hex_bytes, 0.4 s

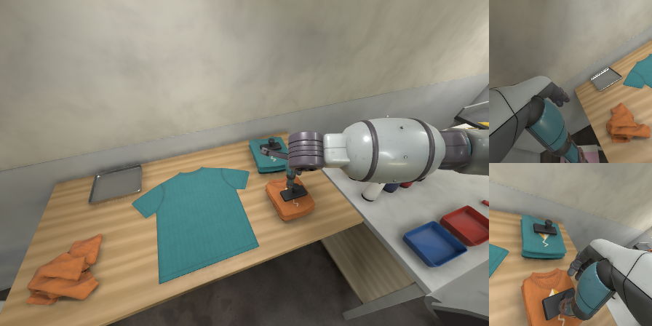R 174 520 449, 0 100 0, 43 0 91, 53, tips 21 21 154, 30 95 155, 6 95 154. L -643 260 62, 0 100 0, 34 0 -94, 119, tips 21 13 152, 30 -130 154, 6 -130 154. Base. Head -20 45. Camera 674, 0 71 71, 100 0 0

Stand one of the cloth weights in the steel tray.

7B97EE8218008008008BD800800800800800800800800800800800800800800800000800800800800800800800800800800800800800800
